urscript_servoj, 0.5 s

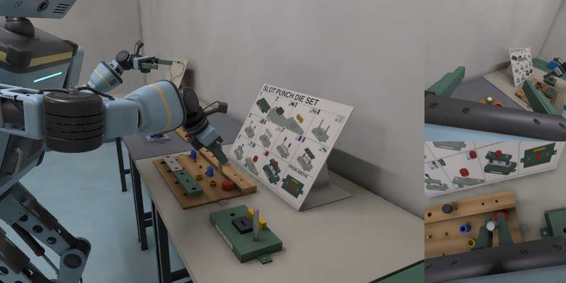R joints 110 27 -93 89 -119 60 47, 647 -79 906, 51 21 -84, 38 -92 0, 11. L joints 6 49 59 107 115 -62 134, 421 553 1109, 89 -44 -7, -44 -90 -4, 110. Torso joints 412. Camera 596 -922 1260, 3 94 -34, 100 -4 -2
servoj([1.9265, 0.4750, -1.6166, 1.5455, -2.0689, 1.0462, 0.8118]) # right
rq_move(229) # right
servoj([0.1088, 0.8590, 1.0366, 1.8688, 2.0005, -1.0739, 2.3428]) # left
rq_move(0) # left
set_torso([0.412])

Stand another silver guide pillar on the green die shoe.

servoj([1.9014, 0.7000, -1.5991, 1.5716, -2.0500, 1.0103, 0.7420]) # right
rq_move(255) # right
servoj([0.1084, 0.8587, 1.0359, 1.8691, 1.9997, -1.0734, 2.3426]) # left
